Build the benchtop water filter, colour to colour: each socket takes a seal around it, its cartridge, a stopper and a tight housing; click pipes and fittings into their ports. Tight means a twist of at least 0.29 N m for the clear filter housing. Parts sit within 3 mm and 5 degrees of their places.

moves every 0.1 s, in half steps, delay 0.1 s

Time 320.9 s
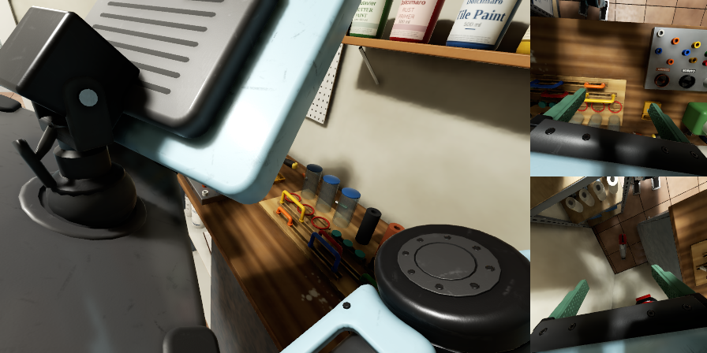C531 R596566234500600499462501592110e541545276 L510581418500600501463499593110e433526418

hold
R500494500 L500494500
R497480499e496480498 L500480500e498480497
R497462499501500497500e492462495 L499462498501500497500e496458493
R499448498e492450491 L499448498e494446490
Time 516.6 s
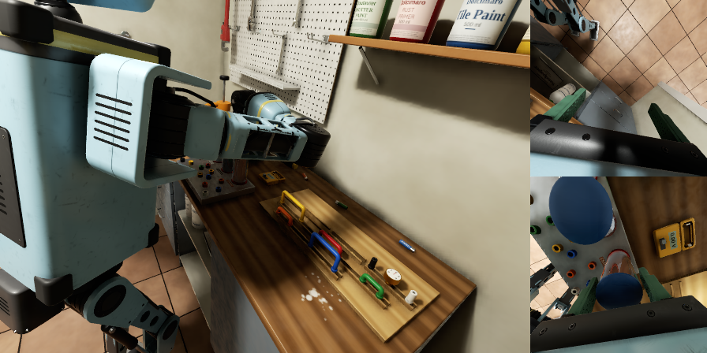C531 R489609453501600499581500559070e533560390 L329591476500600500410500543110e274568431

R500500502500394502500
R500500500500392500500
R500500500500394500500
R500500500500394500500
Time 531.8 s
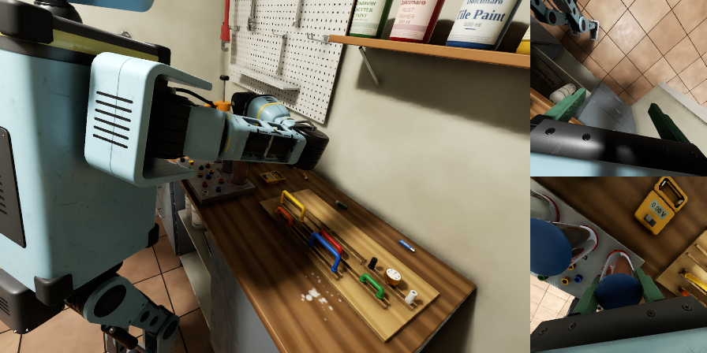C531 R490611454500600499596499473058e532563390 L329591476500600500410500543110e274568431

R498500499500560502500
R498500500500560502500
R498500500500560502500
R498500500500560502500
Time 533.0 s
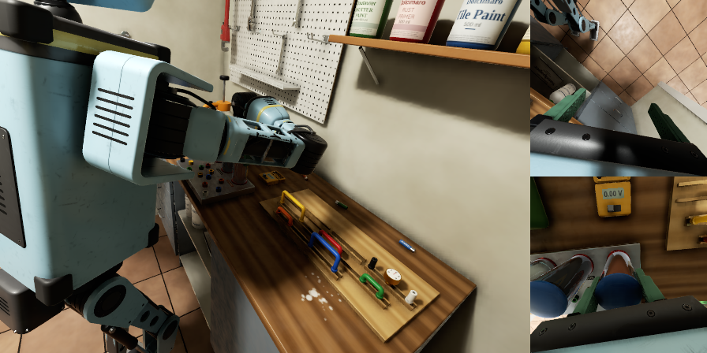C531 R489611454500600499564499423059e532565390 L329591476500600500410500543110e274568431

R500500500500520500500
hold
hold
R500500500500500500518
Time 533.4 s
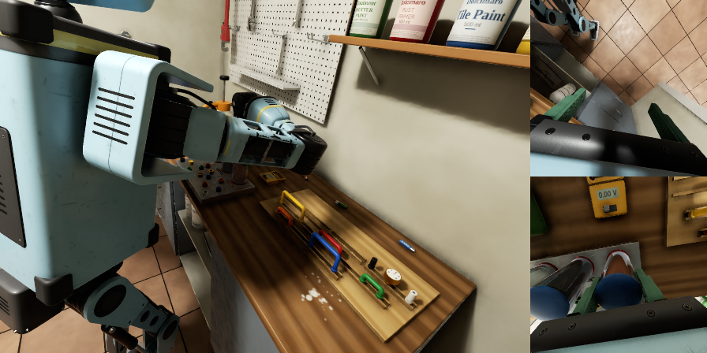C531 R489611454500600499559500419060e532565390 L329591476500600500410500543110e274568431

R500498500498498500500
R500482500498498500500
R500462500
R500442500e506466507
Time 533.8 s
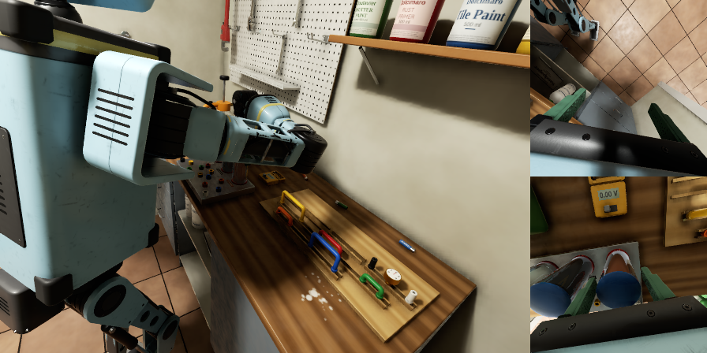C531 R489605454499600498560499420077e532563390 L329591476500600500410500543110e274568431

R501430498500498500500e510446506
R506444492500492500500e512452497
R514468482500484498460e515466486
R528486466497472497460e521478470
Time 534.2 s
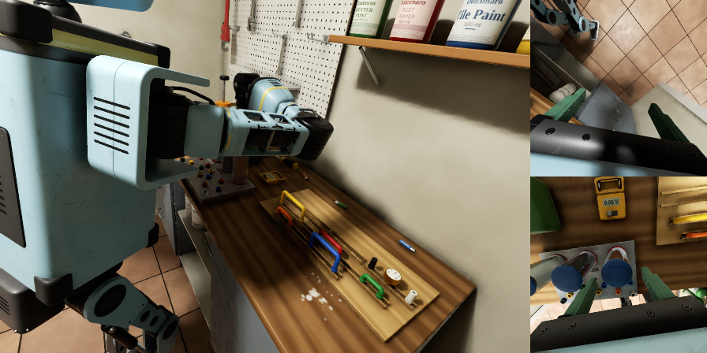C531 R491595452500600498565499424068e535554390 L329591476500600500410500543110e274568431

R543492450495458497462
R560510429494440493500
R575528413496426491500
R578542410496422491500
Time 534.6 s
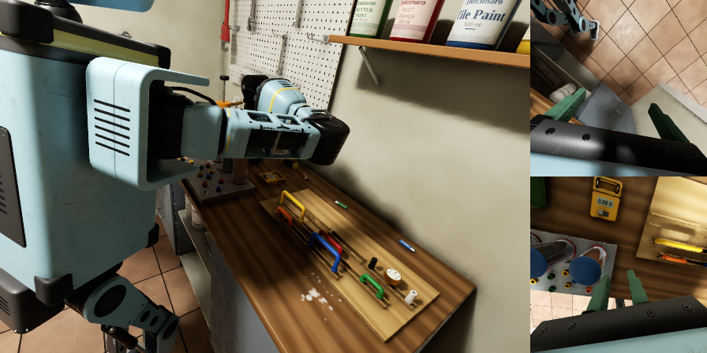C531 R504597437506600497591493459030e542552374 L329591476501600500410500543110e274568431

R577550412498422490500
R577556414499422490500
R575556415499424490500
R572554420501426489500
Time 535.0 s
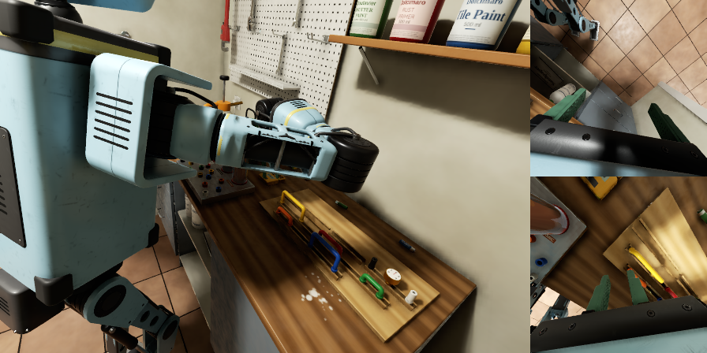C531 R523610415515599503596485523030e545552346 L329591476501600500410500543110e274568431

R566548427504432491500
R546536447502450493500
R529524468501468496500
R513512486
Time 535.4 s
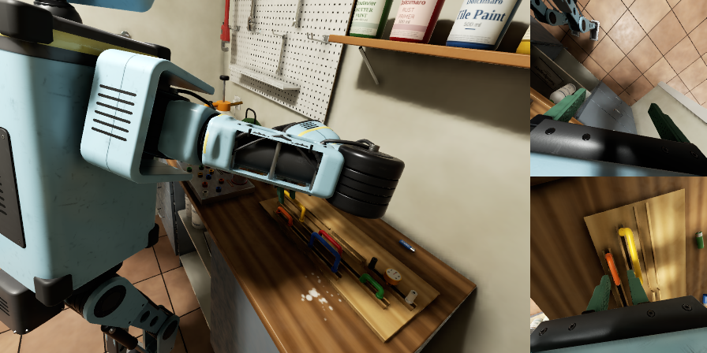C531 R532617405517598510583480552030e543547327 L329591476501600500410500543110e274568431

R503502497500496500500
hold
hold
R498510500496502507494
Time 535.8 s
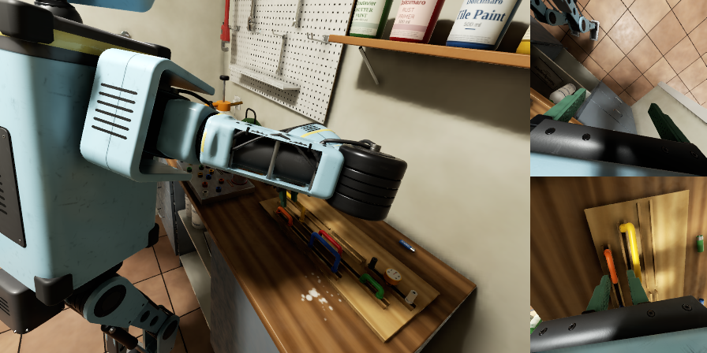C531 R532618405516598510582481553030e542547326 L329591476500600500410500543110e274568431

R496524499491502515500
R495542497487502520500
R493552498486502524500
R496546499492502517500
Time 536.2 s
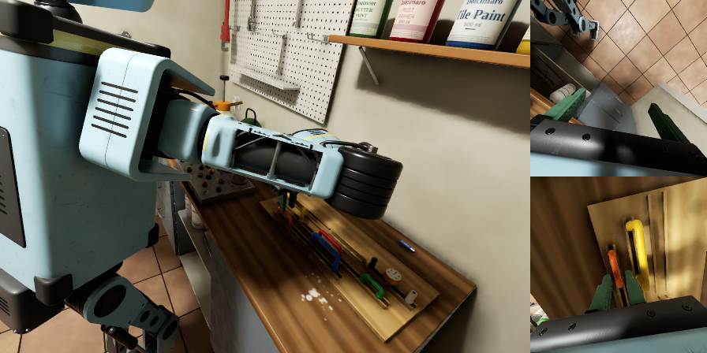C531 R531626404502600501585498553024e543550330 L329591476500600500410500543110e274568431

R498530499
R500514500
R500504500500500500476
hold
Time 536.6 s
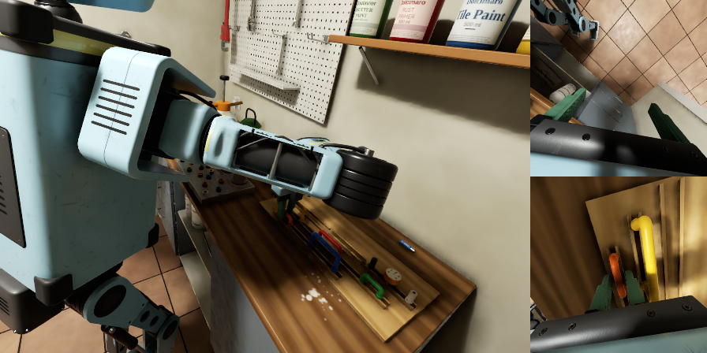C531 R531630404500600500585500553023e544551331 L329591476500600500410500543110e274568431

hold
hold
R500498500
R500484500
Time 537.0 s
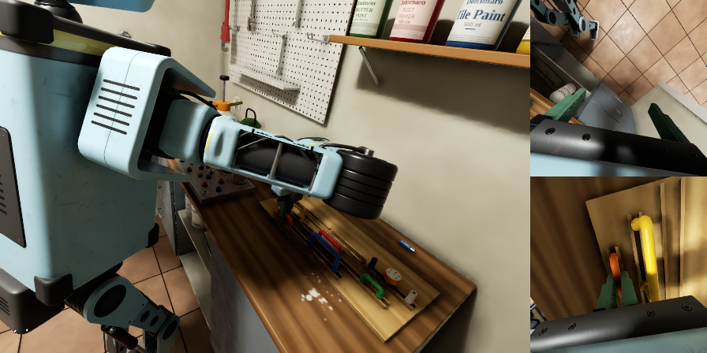C531 R531630404500600500585500553010e544551331 L329591476500600500410500543110e274568431

R499470502
R493462504500506500500
R484460508500512500500
R466464521500524500500
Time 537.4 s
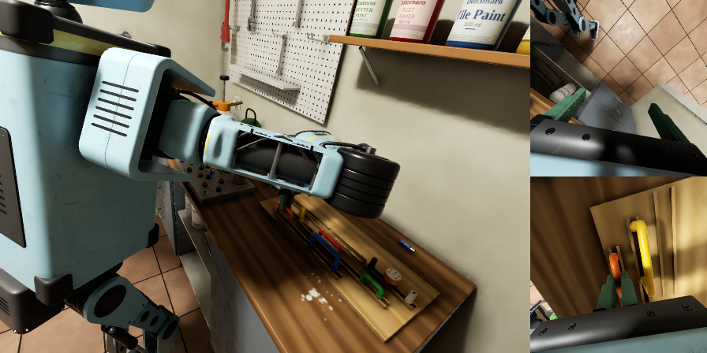C531 R529622405500600500587500549010e544550331 L329591476500600500410500543110e274568431

R447468534498538500500e509502543
R426470548500550500500e509510568
R409474556500562500500
R401484558500568500500
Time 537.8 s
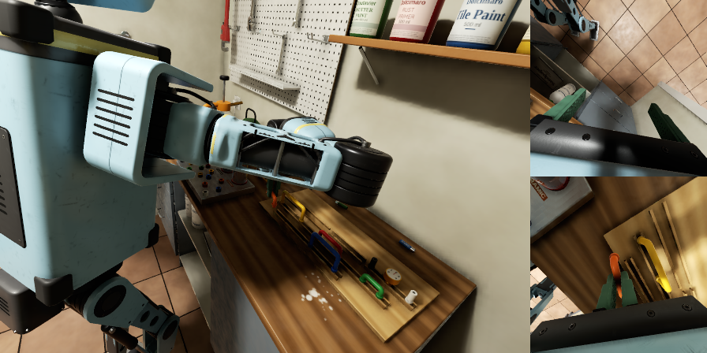C531 R513616415500600500599500514010e545553345 L329591476500600500410500543110e274568431

R400492561500570500500
R400498561500572502500
R400502561500570502500
R402506560500568502500e464528610
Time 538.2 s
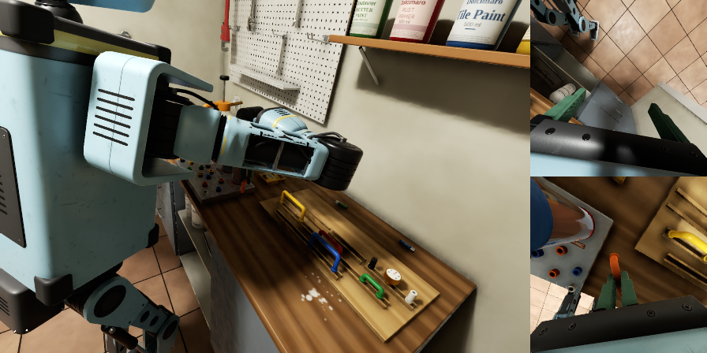C531 R488615430500600499590500456010e542560369 L329591476500600500410500543110e274568431

R403510558500568500500e454526605
R411516554500566500500e448532594
R418522550500558500500e448534579
R441520536500542502500e461526556
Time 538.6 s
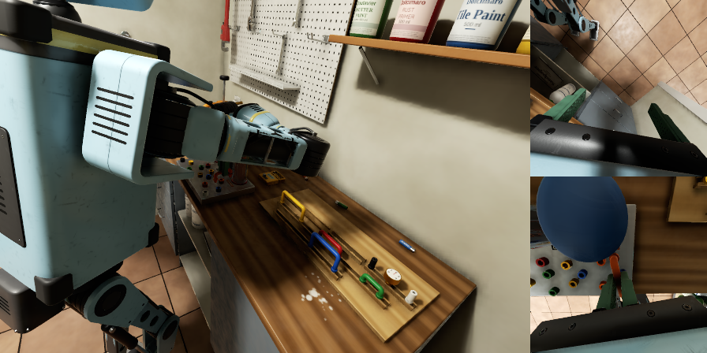C531 R471618440500600499564499423010e530567391 L329591476500600500410500543110e274568431

R464510522502526501500
R486506510502514500500
hold
hold
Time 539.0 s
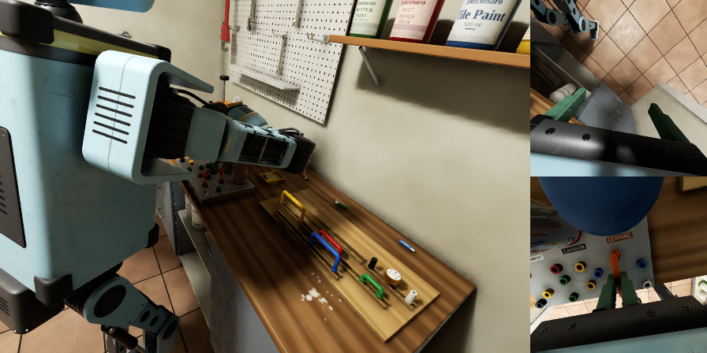C531 R466620443500600500554500416010e527569395 L329591476500600500410500543110e274568431

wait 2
R500502498
R498508499
R498510499500498500500
R500510498
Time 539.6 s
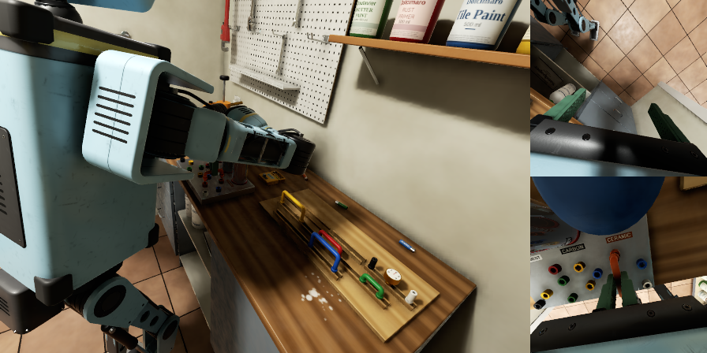C531 R466621443500600500554500416010e527570395 L329591476500600500410500543110e274568431

R500510498
R500512500
R500512500
R500512500
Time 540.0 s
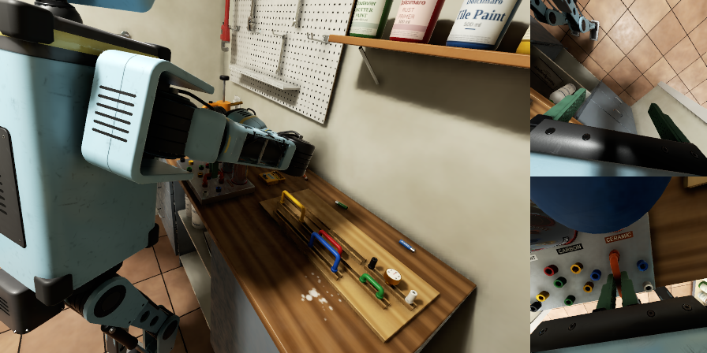C531 R466624443500600500555500416010e527571394 L329591476500600500410500543110e274568431

R500510500
R500510500
R500512500
R500514500
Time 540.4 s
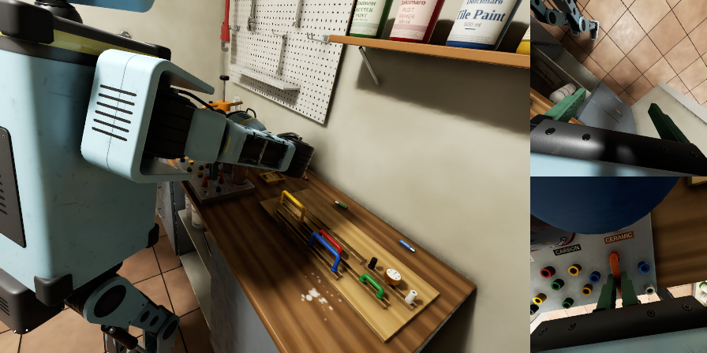C531 R466625443500600500555500416010e526572394 L329591476500600500410500543110e274568431

R500518500
R500524500
R500528500
R501532498
